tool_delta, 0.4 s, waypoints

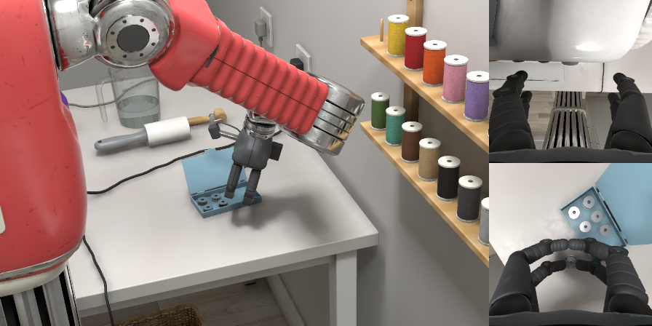R -65 834 1362, -30 95 4, 15 1 99, 0, tips 18 -9 131, 18 4 131, -18 15 130, -18 -15 131. L -502 633 1259, 0 100 0, 96 0 27, 126, tips 18 74 147, 18 -74 147, -18 -74 147, -18 74 147. Camera 878, -3 49 87, 100 6 0

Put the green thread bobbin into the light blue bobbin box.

R512526504484500549500t500502499i500498498m500496498r500503498 L500500500
